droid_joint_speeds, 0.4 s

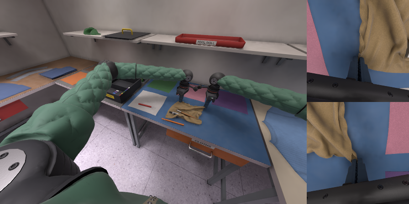R joints 85 34 -92 95 89 -87 -34, 807 -94 787, -7 0 -100, 99 8 -7, 2. L joints 87 33 -97 94 90 -84 -47, 807 93 773, -7 0 -100, -95 31 6, 4. Torso joints 539. Base. Camera 141 34 1306, 69 31 -66, 41 -91 0

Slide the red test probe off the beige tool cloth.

[0.00, 0.00, 0.01, 0.00, 0.00, 0.00, 0.03, 1.00, 0.01, 0.02, 0.00, 0.02, -0.02, 0.00, 0.07, 0.94, 0.000, 0.000, 0.000, 0.000]
